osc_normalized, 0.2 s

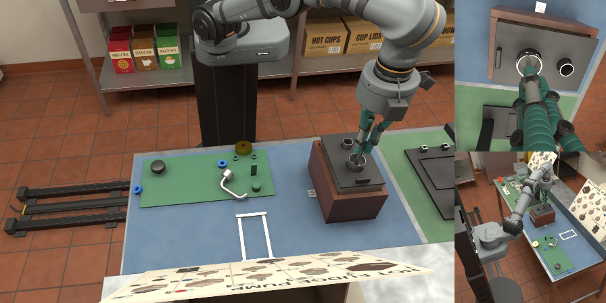R 590 263 991, 0 0 -100, -60 -80 0, 8. Base. Camera 1081 -63 1571, -66 3 -75, 8 100 -3

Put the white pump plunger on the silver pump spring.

[0.000, 0.001, -0.003, 0.000, 0.000, 0.000, 0.60, 0.000, 0.000, 0.000]
